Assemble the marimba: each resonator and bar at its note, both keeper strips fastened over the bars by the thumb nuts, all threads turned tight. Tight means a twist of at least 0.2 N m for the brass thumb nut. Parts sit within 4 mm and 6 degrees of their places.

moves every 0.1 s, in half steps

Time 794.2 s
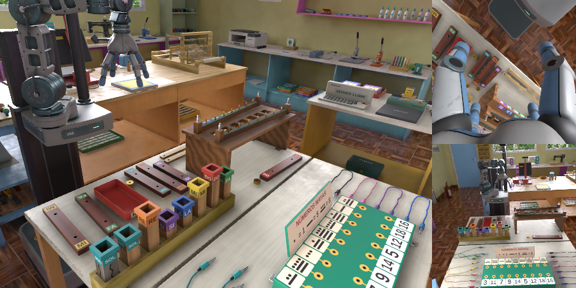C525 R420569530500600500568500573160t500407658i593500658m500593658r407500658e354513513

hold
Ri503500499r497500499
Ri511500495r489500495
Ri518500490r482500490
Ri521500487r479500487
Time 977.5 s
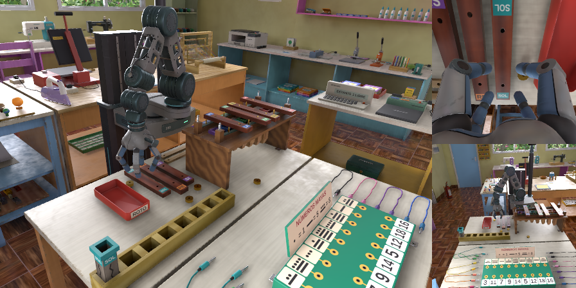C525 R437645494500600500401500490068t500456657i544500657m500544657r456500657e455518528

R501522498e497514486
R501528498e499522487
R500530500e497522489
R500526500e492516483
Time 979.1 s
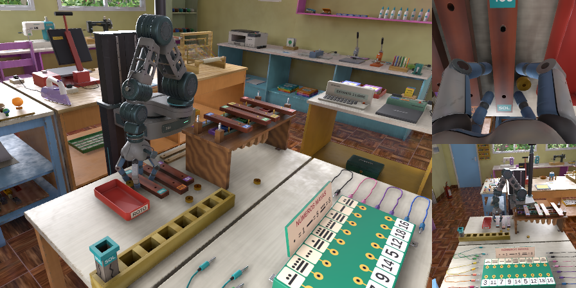C525 R436655492500600501401500490069t500456657i544500657m500544657r456500657e451525521

hold
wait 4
R501500503
hold
hold
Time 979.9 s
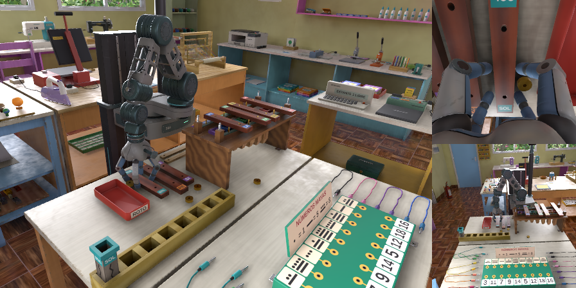C525 R436655492500600500401500490069t500456657i544500657m500544657r456500657e451525521

hold
Rt500505500i496500500m500496500r504500500
hold
Rt500505500i496500500m500496500r504500500
Rt500505500i496500500m500496500r504500500
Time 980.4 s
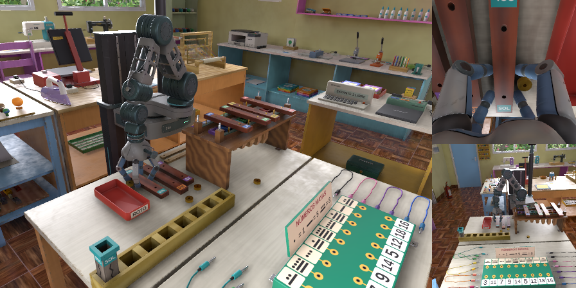C525 R436655492500600500401500490060t500461658i540500657m500540657r460500657e451525521

Rt500502500i496500500m500496500r504500500
Rt500499500i501500500m500501500r504500500
Rt500506498i492500498m500492498r508500498
Rt500518494i475500491m500475491r524500491
Rt500528487i460500480m500460480r538500480
Rt500529486i457500477m500458477r541500477
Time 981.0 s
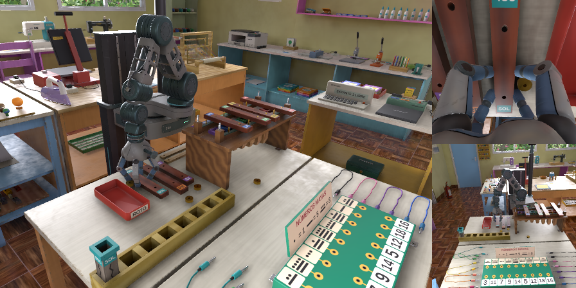C525 R436655492500600500401500490052t500465656i537500657m500536657r465500656e451525521

Rt500528487r540500478
hold
hold
R503470502
R511438505
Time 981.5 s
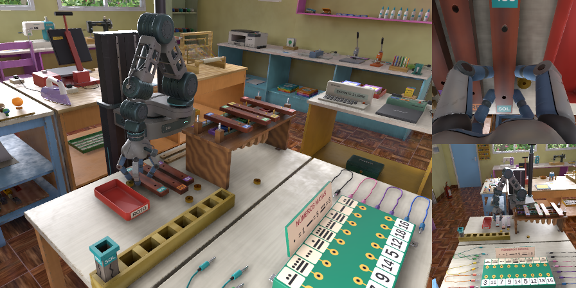C525 R437651492500600500401500490052t500465656i536500657m500536657r465500656e452524522

R526414514
R540404523
R550402529500500500500
R554402531
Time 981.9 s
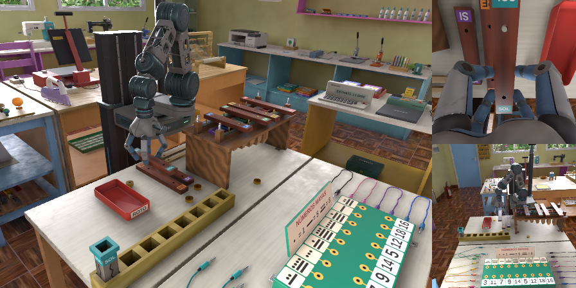C525 R445631497500600500401500489052t500465656i536500657m500536657r465500656e464515542

R556404531
R556404531
R556404531
R556404531
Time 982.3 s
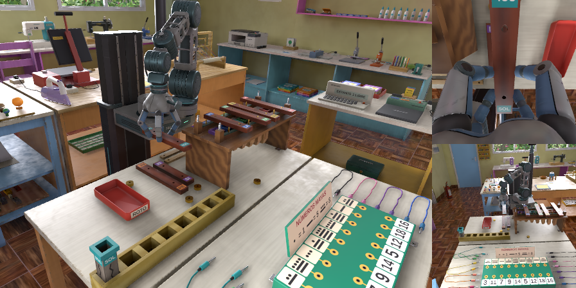C525 R457611504499600499401499490052t500465656i536500657m500536657r465500656e474513564

R556404531
R558406532
R561408534e507502564
R567416537
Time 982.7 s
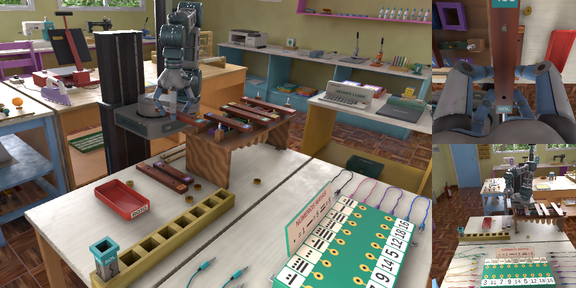C525 R469591511499600500401499490052t500465656i536500657m500536657r465500656e477515581

R581444544
R594476549
R601496554501502498500
R600506555
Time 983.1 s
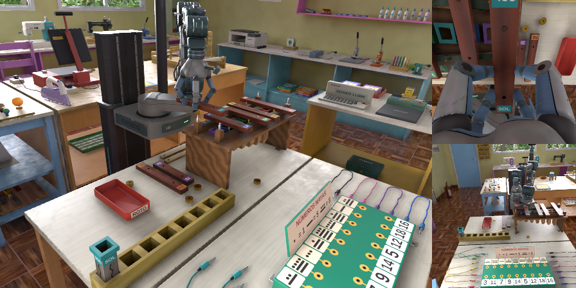C525 R489586522499600500400499491052t500465656i536500657m500536657r465500656e474515591

R598518554t500526488i458500476m501459477
R599526553
R599532553
R596532553m501459477
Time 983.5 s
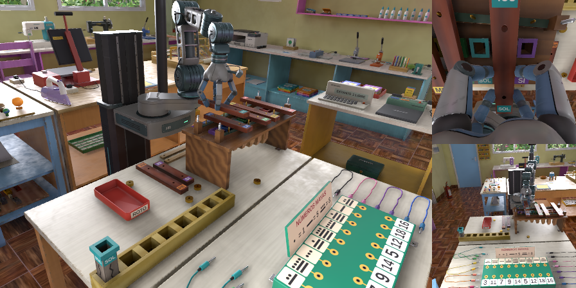C525 R509592534499600500400499491052t500465656i536500657m500536657r465500656e471514593

R585528546m501459477
R569522536m501459477
R541514521m501459477
Rm501459477
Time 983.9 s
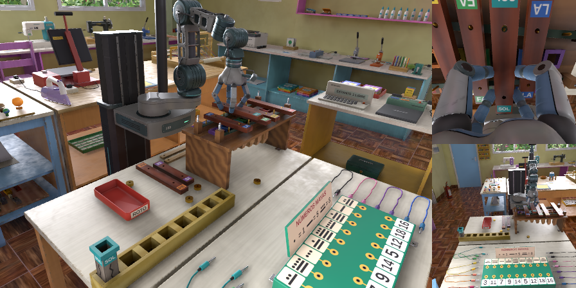C525 R521596540499600500400499491052t500465656i536500657m500536657r465500656e473513591

Rm502459477
Rm502459477
Rm502459477
Rm502459477
Rm502459477
R499500497m502459477
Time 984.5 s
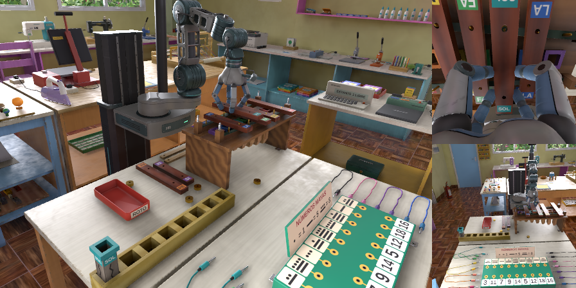C525 R521596540500600500400500491052t500465656i536500657m500536657r465500656e473513591

Rm502459477
Rt500526489m502459477
Rm502459477
Rm502459477
Rm502459477
R500502500m502459477
R502508501m502459477
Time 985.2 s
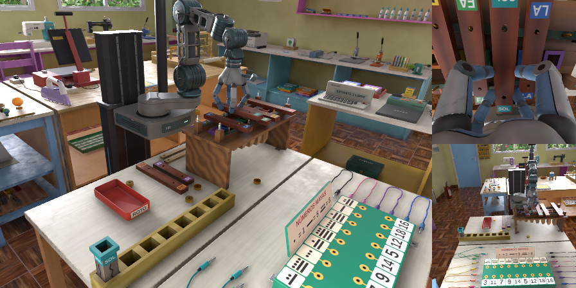C525 R521596540500600500400500491052t500465656i536500657m500536656r465500656e473513591

R501516503m502459477
R499520502m502459477
R498520499m502459477
R498522499m502459477
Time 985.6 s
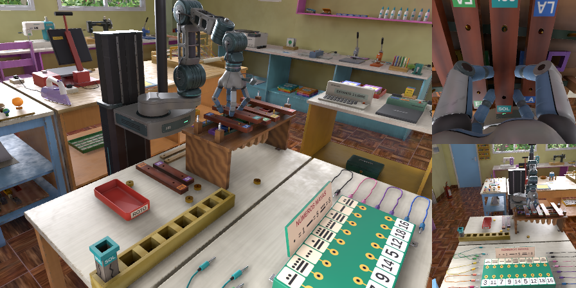C525 R521600540500600500400500490052t500465656i536500657m500536656r465500656e474513590

R500524500m502459477
R500522500m502459477
R500516500m502459477
Rm502459477
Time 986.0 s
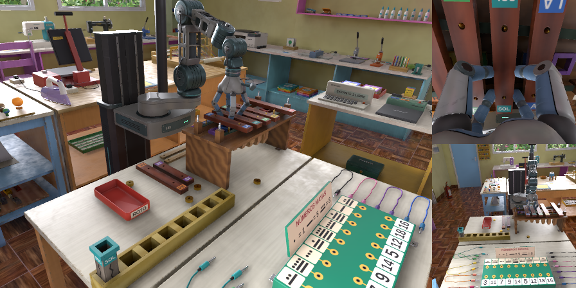C525 R521604540500600500400500491052t500465656i536500657m500536656r465500656e475513589

Rm502459477
Rm503459477
Rm503459477
R500502500t500520493i467500484m502468485r531500486
Rt500507498i488500496m501488496r511500496
Rt500499500i501500500m500501500r499500500
Rt500497500i503500500m500503500r497500500
Rt500497500i503500500m500503500r497500500
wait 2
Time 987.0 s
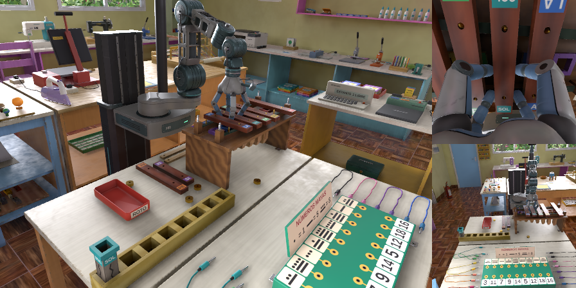C525 R521604540500600500400500491059t500461657i541500657m500540656r461500656e475513589

Rr499500500
Rm500502500r499500500
hold
Rt500499499r499500500
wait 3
R497460498t500497501i504500500m500504501r496500501
R488422493t500496501i505500500m500505501r494500501
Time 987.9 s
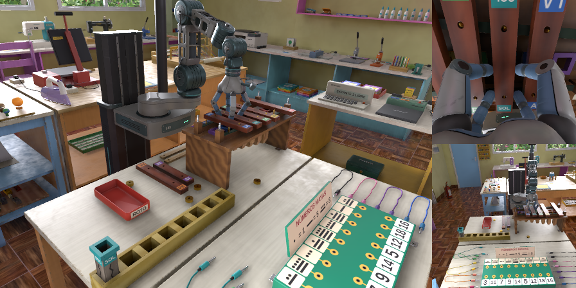C525 R521602540500600500400500490063t500459656i541500657m500542656r459500656e474513590

R464412478t500497501i503500500m500503501r496500501
R440424460t500498501i501500501
R422442447
R411458442
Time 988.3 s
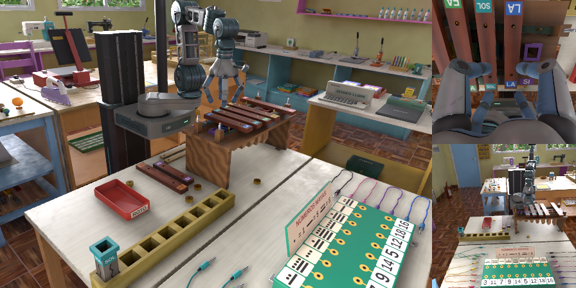C525 R510586533501600500400501491070t500456657i544500657m500545657r456500657e470514593

R405468441
R404472438
R404482438
R403494437
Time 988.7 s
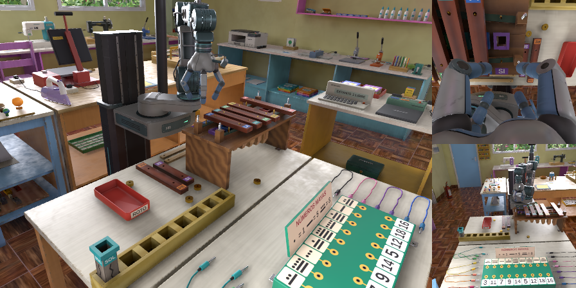C525 R491580520501600500400501490070t500456657i544500658m500545657r455500657e473515590

R402502439
R404510438
R416536445
R430566457
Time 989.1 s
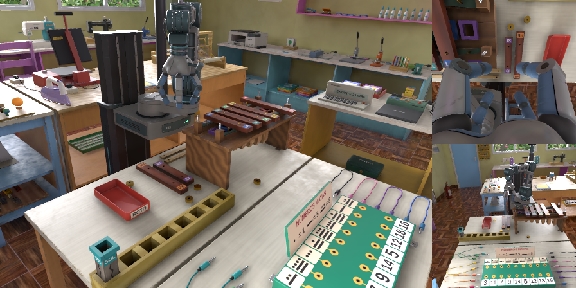C525 R471583508501600500400501491070t500456657i544500658m500545657r455500657e476515579

R447590467
R461602476
R471610482
R476612485
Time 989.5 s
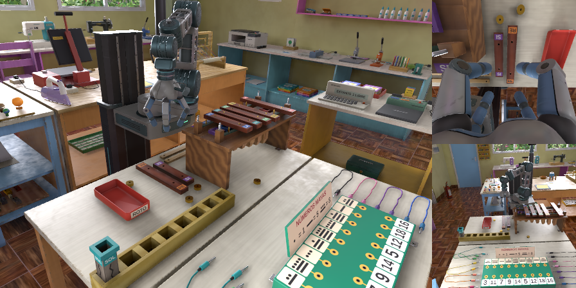C525 R462604502501600501400501491070t500456657i544500658m500545657r455500657e475513568

R480614487
R482614487
R484612488e480514415
R483610489e478522411
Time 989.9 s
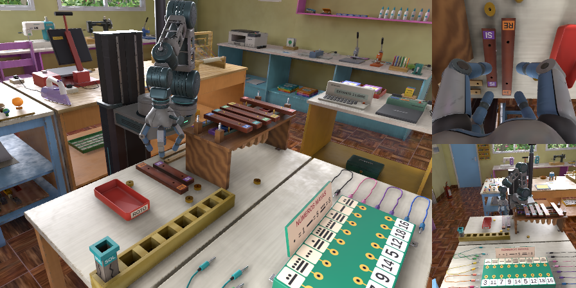C525 R458627499500600501400500491070t500456657i544500658m500545657r455500657e470514550

R485598490e477528420
R486580492e479530435
R493546496
R500516500
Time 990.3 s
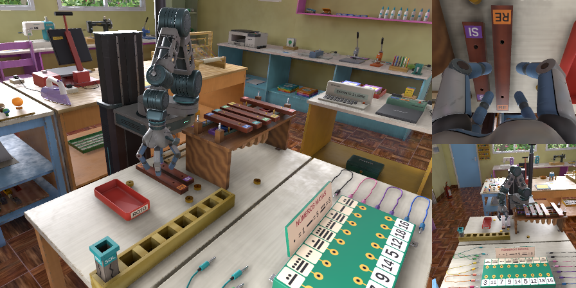C525 R455644497500600501400500491070t500456657i544500658m500545657r455500657e466519537

hold
hold
R500512500500502500500
R502524501
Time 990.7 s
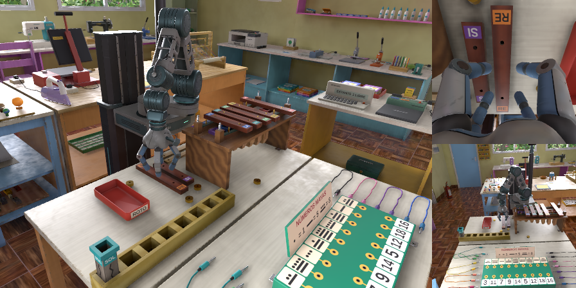C525 R455645497500600500400500491070t500456657i544500658m500545657r455500657e466520536

R502530501
R500528500
R500524500
R500518500
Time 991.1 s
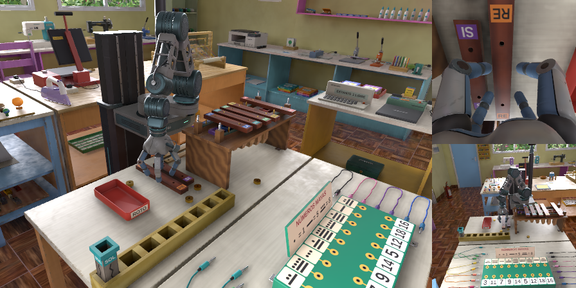C525 R455651497500600500400500491070t500456657i544500658m500545657r455500657e465523531

R500510500
R498504499
R496500495
R494500491
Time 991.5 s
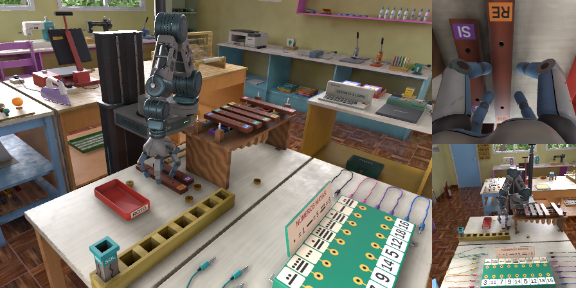C525 R455652497500600500400500491070t500456657i544500658m500545657r455500657e464523530

R492500490
R492500490
R494500491
Rr501500500
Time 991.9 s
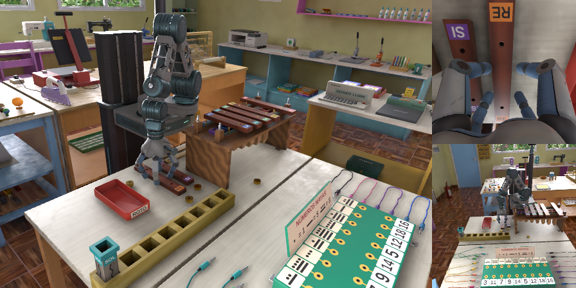C525 R453652495500600500400500491070t500456657i544500658m500545657r455500657e463524528

R500502500
R502506504
R504512505
R504514505
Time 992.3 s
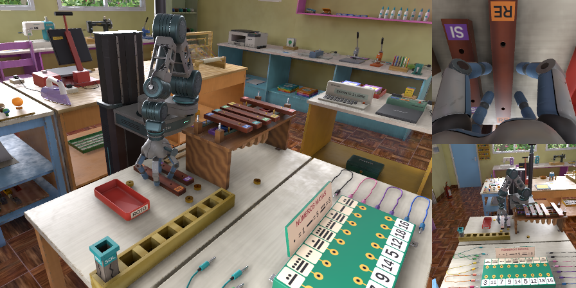C525 R454653495500600500400500491070t500456657i544500658m500545657r456500657e463524527

hold
hold
R500500500
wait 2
Rt500505500i494500500m500495500r505500500
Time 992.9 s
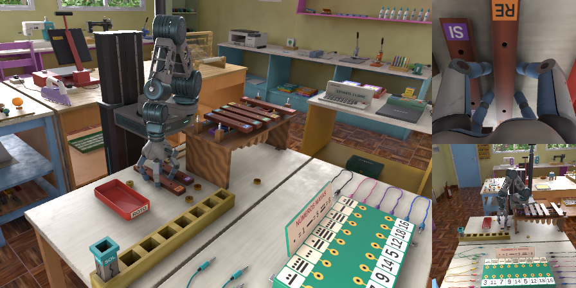C525 R454655496500600500400500491070t500456657i544500658m500545657r456500657e463525527

hold
Rt500505500i494500500m500495500r505500500
Rt500505500i494500500m500495500r505500500
Rt500502500i499500500m500495500r505500500
Rt500505498i491500497m500492498r508500498
Rt500516494i474500490m500476491r524500491
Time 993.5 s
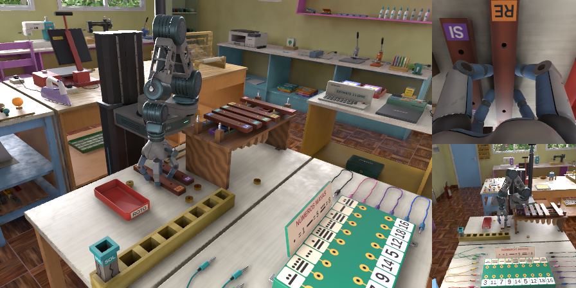C525 R454655496500600500400500491057t500462657i539500658m500539658r462500658e463525527

Rt500526488i459500479m500461480r538500480
Rt500528487i456500475m500458476r542500476
Ri457500476m500459477r541500477
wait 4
R499500502
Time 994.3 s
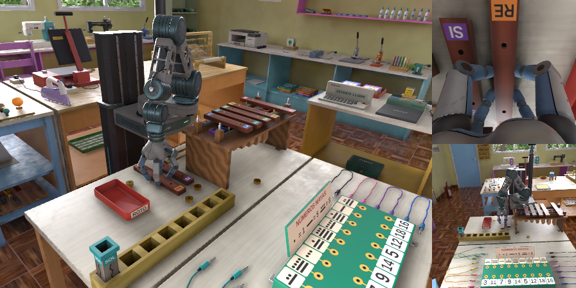C525 R454655496500600500400500491052t500465656i536500657m500536657r465500657e463525527

hold
hold
R500498500
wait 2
R502470501
